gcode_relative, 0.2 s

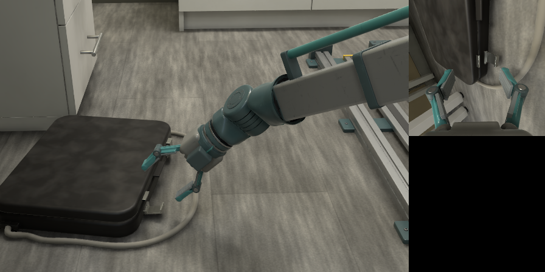R 598 597 88, 13 70 -71, -13 -69 -71, 78. Camera -341 550 689, 88 -3 -47, -4 -100 0

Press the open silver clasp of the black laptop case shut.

G91 G1 X1.6 Y6.3 Z-18.5
